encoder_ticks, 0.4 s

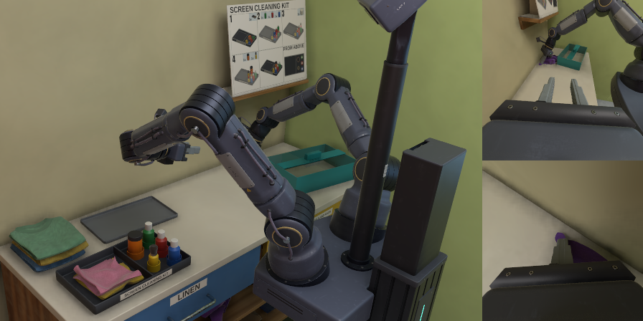R joints 15 56 1 65 6 37 -61, 679 -268 17, 39 30 -87, 62 -79 0, 0. L joints 32 23 18 99 47 73 -119, 466 158 263, 12 -94 -31, -99 -13 0, 32. Torso joints 502. Base. Camera -549 1070 854, 61 -68 -41, -72 -69 7
2213,2687,2058,2788,2120,2463,1355,0,2413,2313,2257,3170,2583,2882,689,32,502,0,0,2048

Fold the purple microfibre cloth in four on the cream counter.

2200,2694,2044,2778,2113,2480,1369,1,2413,2313,2257,3170,2583,2882,689,32,502,0,0,2048
